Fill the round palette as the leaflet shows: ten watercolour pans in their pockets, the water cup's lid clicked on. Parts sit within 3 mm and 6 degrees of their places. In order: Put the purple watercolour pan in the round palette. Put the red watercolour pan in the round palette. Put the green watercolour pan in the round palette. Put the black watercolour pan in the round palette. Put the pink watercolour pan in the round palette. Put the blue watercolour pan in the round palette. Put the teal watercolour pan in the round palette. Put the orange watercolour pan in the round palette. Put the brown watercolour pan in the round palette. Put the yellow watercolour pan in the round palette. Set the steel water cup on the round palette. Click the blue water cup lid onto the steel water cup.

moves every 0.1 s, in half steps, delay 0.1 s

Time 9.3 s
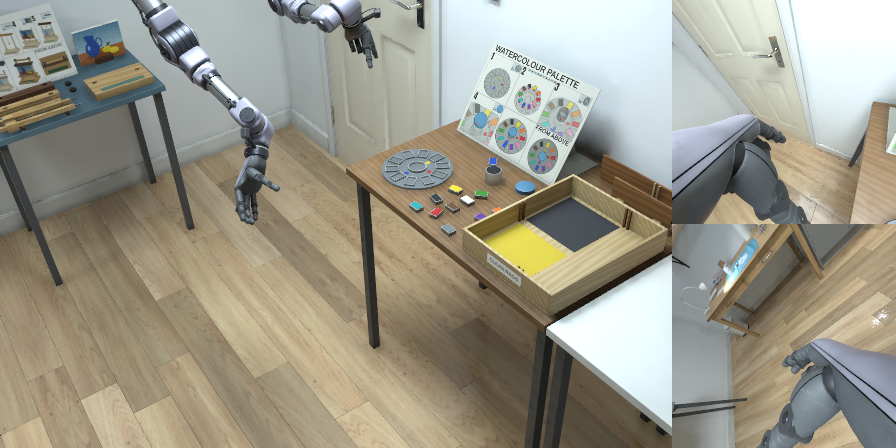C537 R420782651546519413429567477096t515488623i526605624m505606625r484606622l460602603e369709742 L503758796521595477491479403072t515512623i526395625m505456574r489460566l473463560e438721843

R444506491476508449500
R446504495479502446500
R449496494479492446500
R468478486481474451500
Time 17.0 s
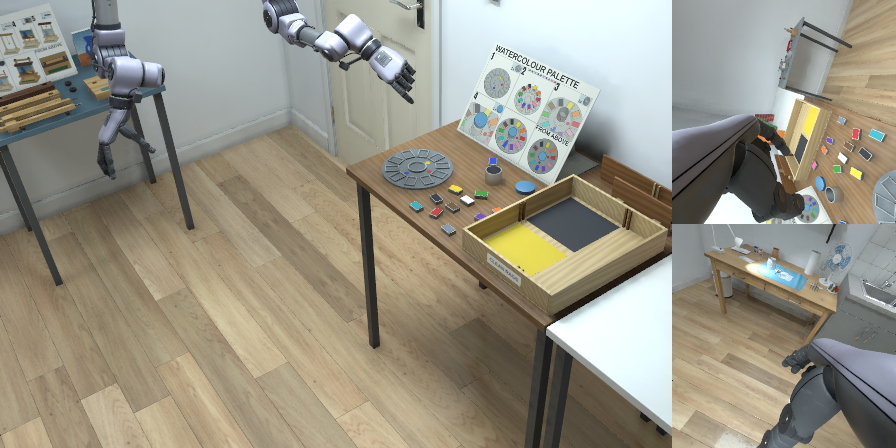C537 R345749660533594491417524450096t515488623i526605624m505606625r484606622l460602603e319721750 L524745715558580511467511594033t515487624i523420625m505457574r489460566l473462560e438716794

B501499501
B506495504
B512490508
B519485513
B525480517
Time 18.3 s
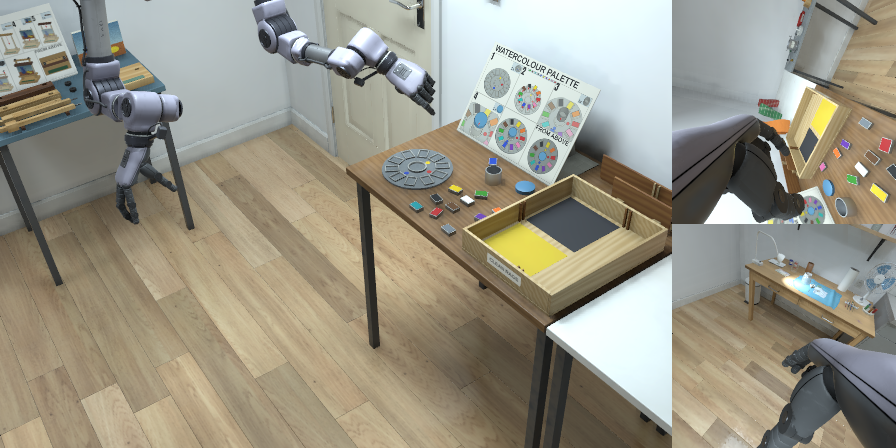C537 R372749605534594497428524435096t515488623i526605624m505606625r484606622l460602603e329721689 L537745694555581522450511586033t515487624i523420625m505457574r489460566l473462560e438716755

B558455540
B560454540
B558455539
B557457538
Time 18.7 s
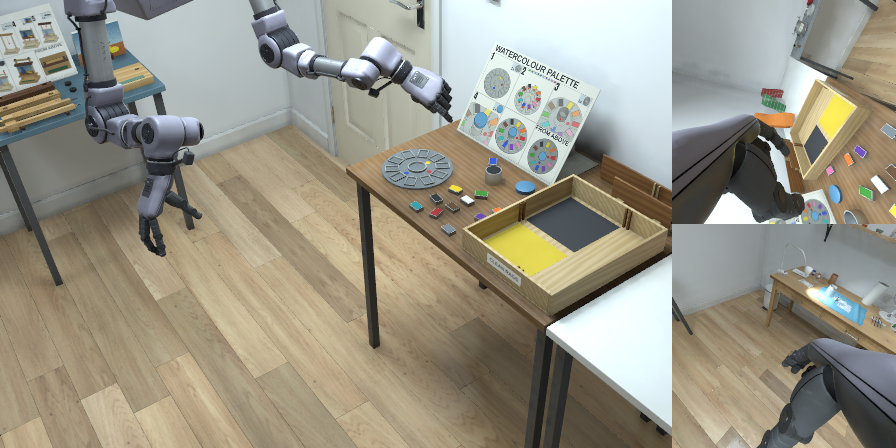C537 R392749576534594501436524427096t515488623i526605624m505606625r484606622l460602603e340721654 L546745682552581528440511579033t515487624i523420625m505457574r489460566l473462560e441716732

B555458538
B553460536
B548463533
B543466529
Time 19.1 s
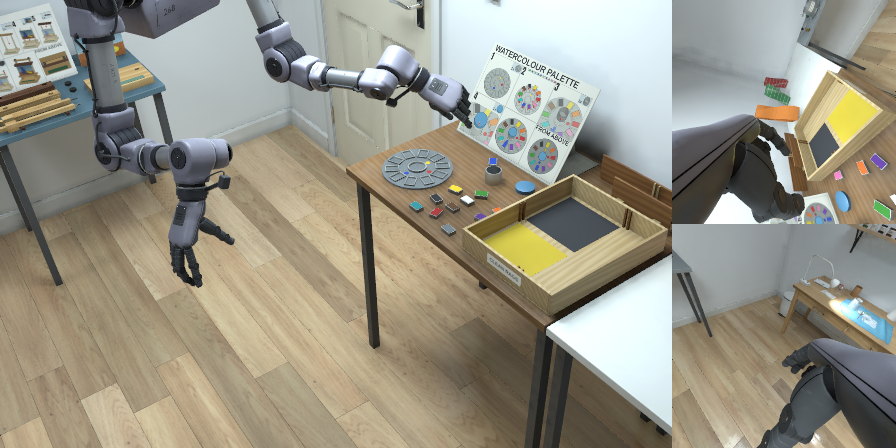C537 R414749552534594505444524421096t515488623i526605624m505606625r484606622l460602603e354721624 L556745674549580533432511573033t515487624i523420625m505457574r489460566l473462560e446716712

B539469527
B533474523
B527479519
B521483514
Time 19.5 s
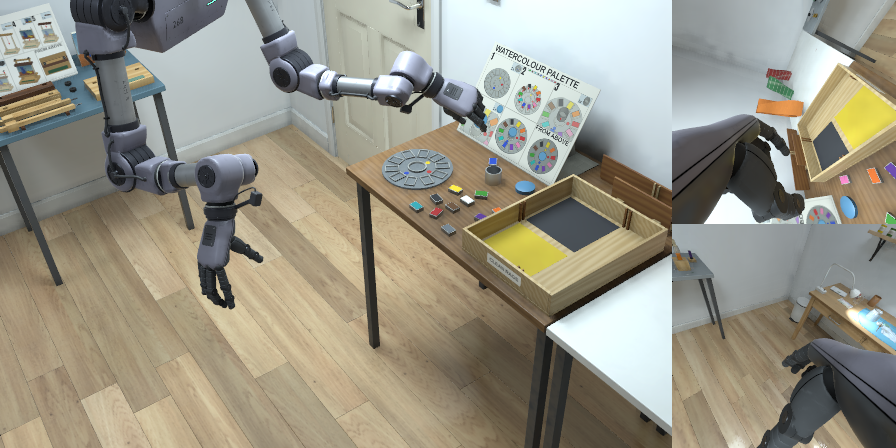C537 R430749537533594507450524417096t515488623i526605624m505606625r484606622l460602603e365721605 L563745669547580537427511568033t515487624i523420625m505457574r489460566l473462560e450716699

B515488510
B509493506
hold
hold
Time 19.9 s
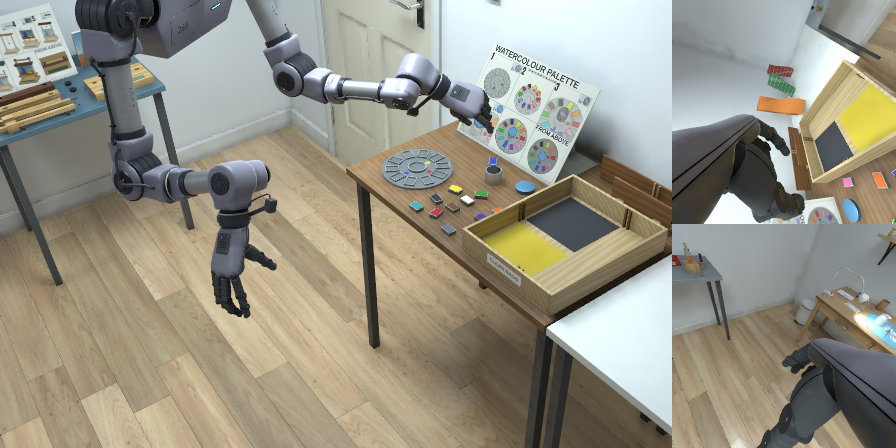C537 R435749533533594508451524416096t515488623i526605624m505606625r484606622l460602603e368721599 L565745667546580538426511566033t515487624i523420625m505457574r489460566l473462560e452716695

hold
hold
hold
R500502500 L500502500
R500510500e500510500 L500510500e500510500
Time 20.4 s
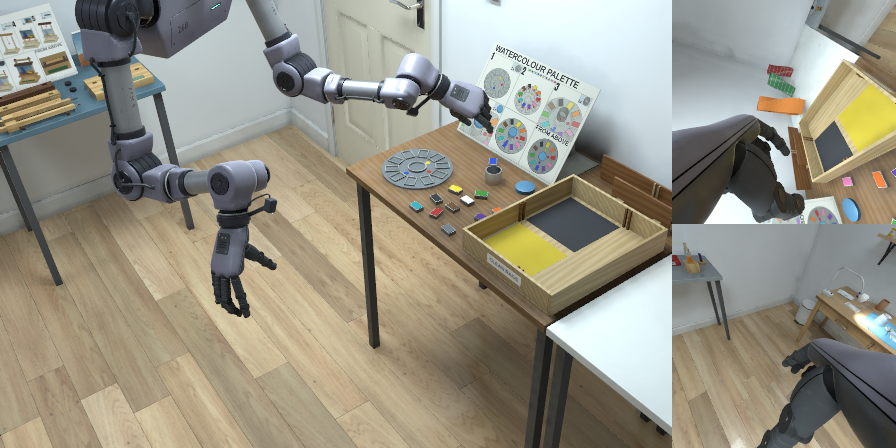C537 R434749533533594508451524416096t515488623i526605624m505606625r484606622l460602603e368721600 L565745667546580538426511566033t515487624i523420625m505457574r489460566l473462560e452716696

R500524500e500524500 L500522500e500524500
R500536500e500538500 L500536500e500538500
R500546500e500544500 L500546500e500544500
R500554500e499546503 L500554500e501546502
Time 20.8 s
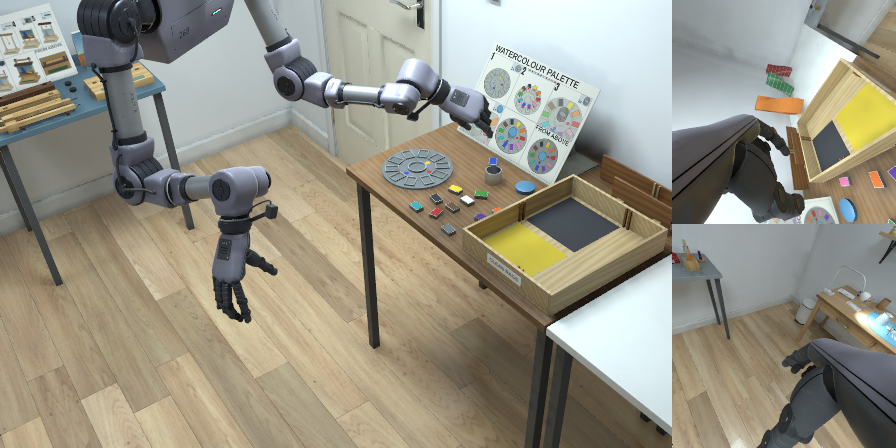C537 R434755533533594508451524416096t515488623i526605624m505606625r484606622l460602603e368727600 L565751667546580538426511566033t515487624i523420625m505457574r489460566l473462560e452722696

R500554500e499546503 L500554500e499546503
R500548500e501546502 L500550500e500546500
R500546500e500546500 L500546500e500546500
R500544500e500544500 L500544500e500544500
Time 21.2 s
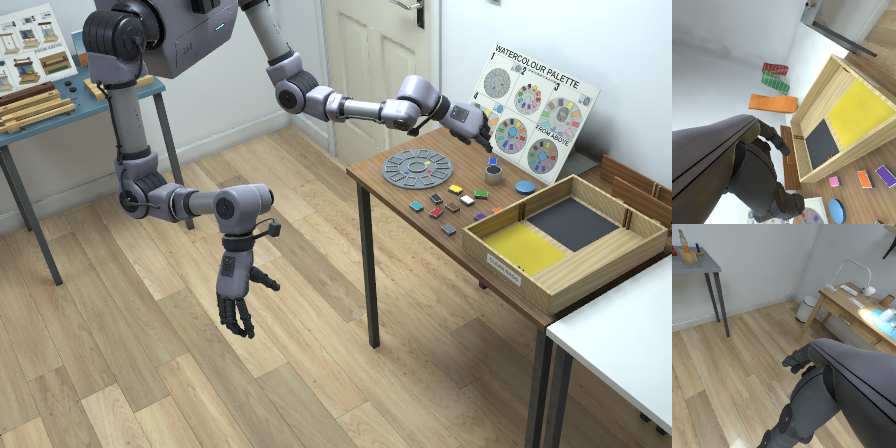C537 R434766533533594508451524416096t515488623i526605624m505606625r484606622l460602603e368737600 L565762667546580538426511566033t515487624i523420625m505457574r489460566l473462560e452732696

R500546500e500544500 L500544500e500544500
R500544500e500544500 L500546500e500544500
R500542500e500542500 L500542500e500542500
R500542500e500542500 L500542500e500542500
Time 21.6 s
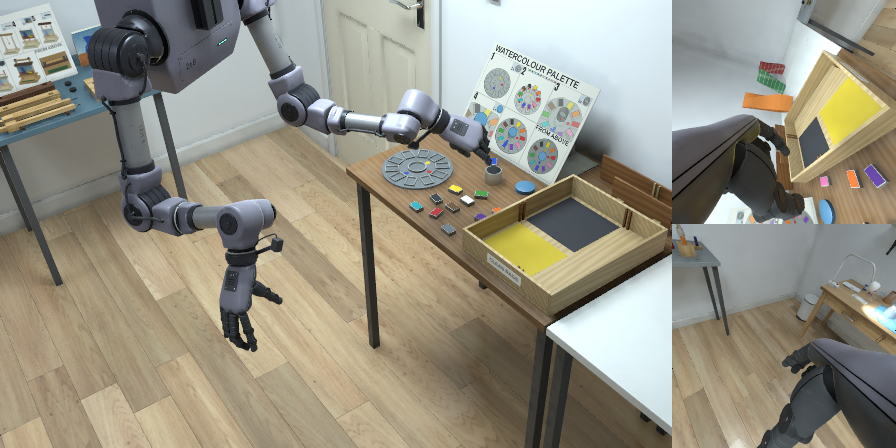C537 R434774533533594508451524416096t515488623i526605624m505606625r484606622l460602603e368744600 L565770667546580538426511566033t515487624i523420625m505457574r489460566l473462560e452739696

R500542500e500544500 L500540500e500544500
R500544500e500544500 L500544500e500544500
R500540500e500544500 L500542500e500544500
R500540500e500542500 L500542500e500544500
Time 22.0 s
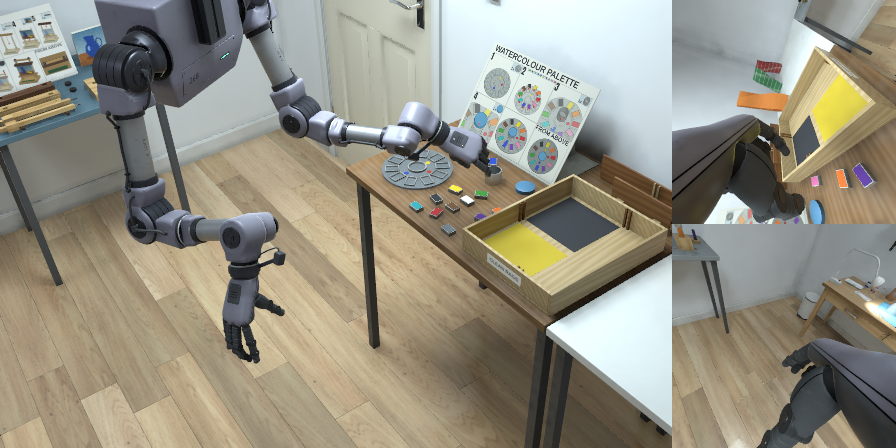C537 R434783533533594508451524416096t515488623i526605624m505606625r484606622l460602603e368753600 L565779667546580538426511566033t515487624i523420625m505457574r489460566l473462560e452748696

R500538500e501544497 L500536500e500544500
R500530500e501540497 L500528500e499542498
R500514500e501526497 L500516500e499526498
hold
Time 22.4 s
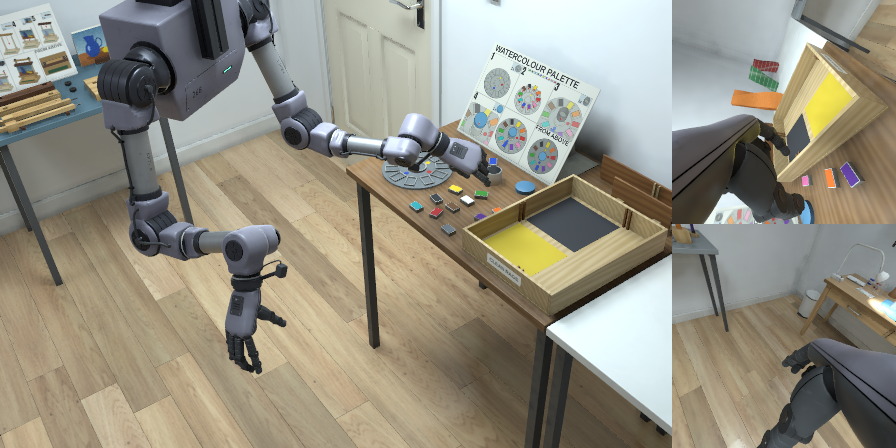C537 R434791533533594508451524416096t515488623i526605624m505606625r484606622l460602603e368763600 L565787667546580538426511566033t515487624i523420625m505457574r489460566l473462560e452758696

hold
hold
hold
R500502500 L500504500
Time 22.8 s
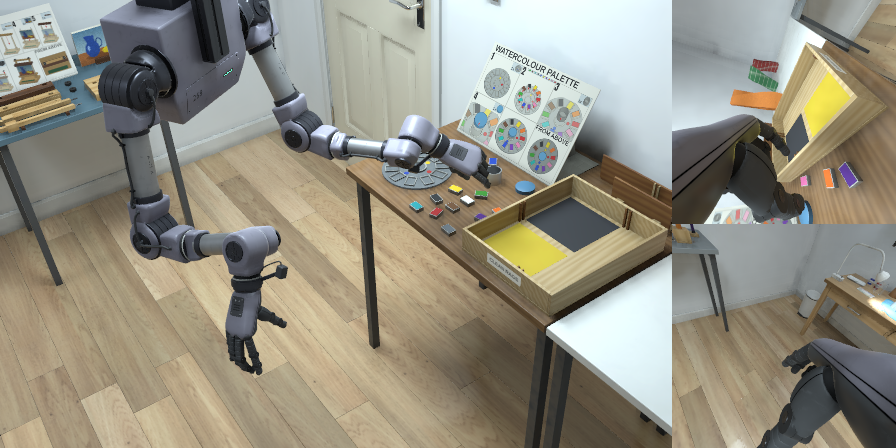C537 R434791533533594508451524416096t515488623i526605624m505606625r484606622l460602603e368763600 L565787667546580538426511566033t515487624i523420625m505457574r489460566l473462560e452757696

L503518501
L507538502
L510566503500498500500
L513586502
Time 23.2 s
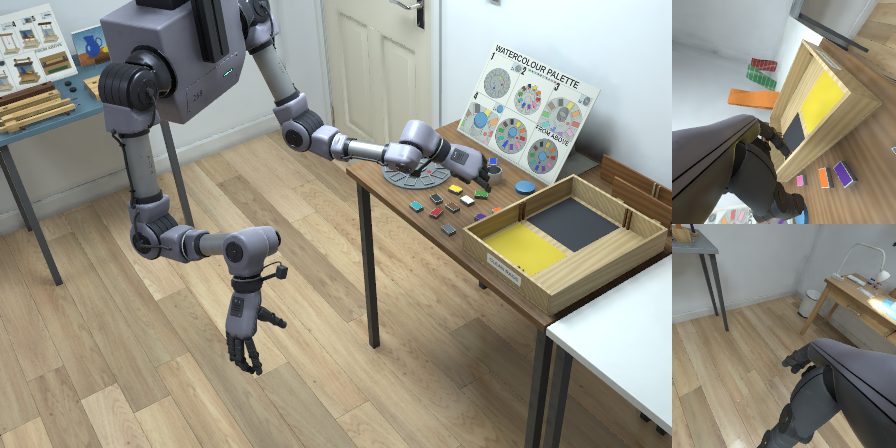C537 R434791533533594508451524416096t515488623i526605624m505606625r484606622l460602603e368763600 L566795668546580538425511566033t515487624i523420625m505457574r489460566l473462560e453757696

L513590502
L511582502499498498500
L510562503
L504544501500500500500
